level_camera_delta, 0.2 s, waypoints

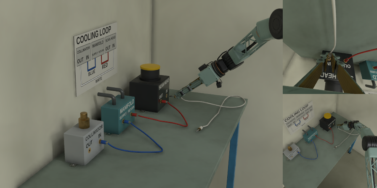R 215 716 2147, -72 63 28, -36 0 -93, 13. Base. Camera 787, 0 32 95, 100 -1 0

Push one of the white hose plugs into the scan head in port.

R498501501500499500487 B500500500
